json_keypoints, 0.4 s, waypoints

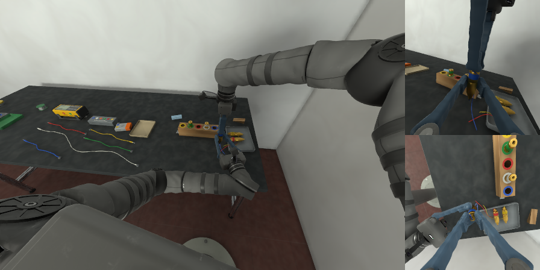R 558 78 197, 0 0 -100, 98 20 0, 12. L 553 74 147, 84 54 0, 54 -84 0, 24. Camera 97 24 628, 66 21 -72, 30 -95 0
{"right": {"points": [558.1, 77.7, 317.2, 542.4, 74.5, 197.2, 573.9, 81.0, 197.2]}, "left": {"points": [451.5, 9.7, 147.7, 564.5, 55.6, 147.3, 541.1, 92.4, 147.3]}}

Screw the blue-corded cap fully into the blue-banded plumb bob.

{"right": {"points": [558.1, 77.7, 317.5, 548.5, 75.8, 197.5, 568.4, 80.0, 197.6]}, "left": {"points": [451.8, 8.7, 149.7, 558.5, 64.6, 149.3, 547.7, 81.5, 149.3]}}
